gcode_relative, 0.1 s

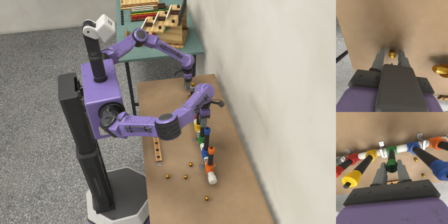R 515 -196 989, 0 0 -100, -13 -99 0, 30. L 592 317 819, 0 0 -100, -12 -99 0, 40. Base. Camera 93 -1251 2146, 16 71 -69, 97 -26 -4

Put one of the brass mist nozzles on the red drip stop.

T1 G91 G1 X0.8 Y0.4 Z-4.0 A0.0 B0.0 C0.0 S0.0
T2 G91 G1 X0.0 Y0.0 Z0.0 A0.0 B0.0 C0.0 S0.3
